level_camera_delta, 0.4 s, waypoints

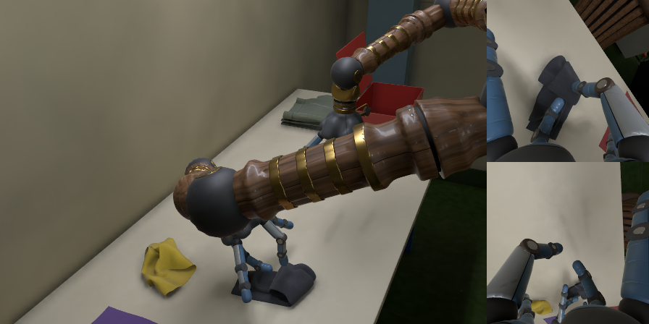R 248 691 1223, 0 100 -1, -3 -1 -100, 35, tips 0 -27 179, 143 0 160, 0 27 179, -143 0 161. L 44 796 950, 59 77 -26, 70 -64 -30, 31, tips 0 25 179, 146 0 158, 0 -25 179, -146 0 157. Base. Camera 870, -2 47 88, 100 4 0

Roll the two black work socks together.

R500500500i504500496r496500496 L521469490516503537524t500513500i500500500m500488500r500500500 B500500500
